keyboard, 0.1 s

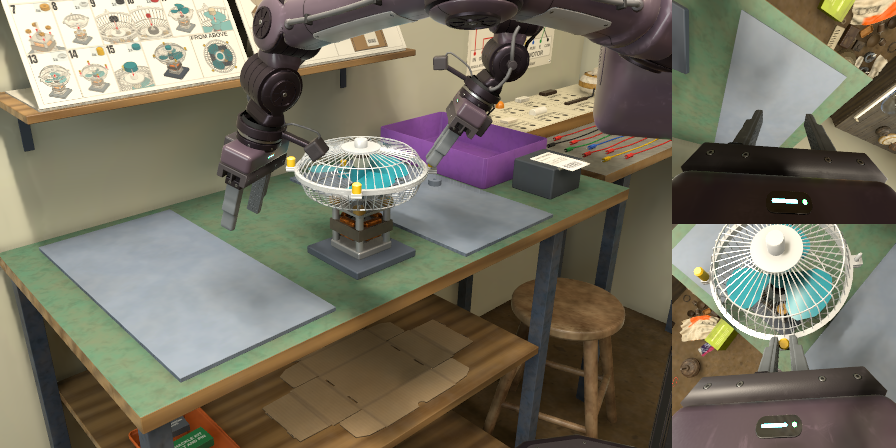R 172 386 1159, -53 85 5, 10 1 100, 15. L -144 391 926, -27 96 13, -43 0 -90, 60. Base. Camera 589, 0 41 91, 100 1 0

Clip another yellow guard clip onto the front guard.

R> f3 x15
